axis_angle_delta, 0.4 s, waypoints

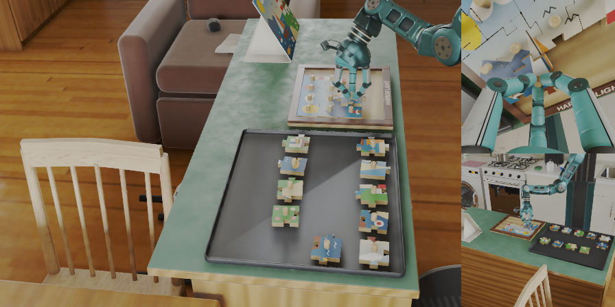R 351 -352 49, 0 0 -100, -95 -31 0, 7, tips 0 -12 152, 11 6 151, -10 6 152. Base. Camera 618 1096 879, 5 -82 -57, -100 0 -7

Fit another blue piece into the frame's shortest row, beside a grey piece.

position: 0.0 0.0 -0.9; gripper: 0.0; thumb: 0.0 0.7 -0.3; index: -0.9 -0.5 -0.5; middle: 0.9 -0.6 -0.5
base: 0.0 0.0 0.0
